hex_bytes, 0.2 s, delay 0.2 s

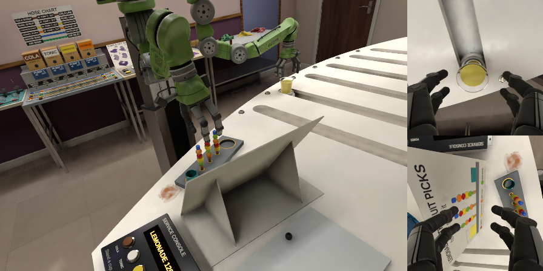R -39 311 530, 18 98 -4, -49 12 86, 60, tips 19 -38 146, 18 38 147, -18 38 147, -18 -38 147. L 437 479 1370, 0 100 0, -94 0 -35, 100, tips 18 58 146, 18 -58 146, -18 -58 146, -18 58 146. Base. Camera 595, -7 52 85, 99 14 0

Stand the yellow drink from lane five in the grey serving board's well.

9498D97E48247F37F88678008008008008008008008008008008008007DE7F582A8017FD814344800800800800800800800800800800800800800800800
